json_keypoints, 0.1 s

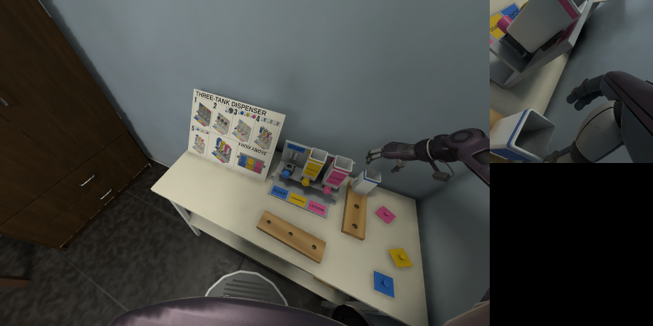R 541 -419 187, 17 -11 -98, 48 88 -2, 63, tips 12 1 105, 20 77 105, 6 77 105, -9 34 55, -18 33 50. Base. Head 7 52. Camera 126 5 670, 61 7 -79, 12 -99 0
{"arm": {"points": [520.9, -405.3, 304.8, 521.1, -455.3, 187.9, 561.2, -382.0, 186.5], "thumb": [12.4, 1.3, 104.7], "index": [20.3, 77.2, 105.3], "middle": [5.6, 77.5, 105.4], "ring": [-8.7, 33.6, 55.4], "little": [-18.1, 32.9, 50.1]}, "base": [0.0, 0.0, 0.000], "head": [0.117, 0.910]}

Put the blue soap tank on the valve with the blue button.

{"arm": {"points": [513.4, -410.6, 289.7, 525.8, -460.4, 173.5, 555.7, -382.2, 173.3], "thumb": [12.5, 0.8, 104.7], "index": [20.3, 77.7, 105.3], "middle": [5.6, 78.4, 105.4], "little": [-17.9, 32.9, 49.6]}}
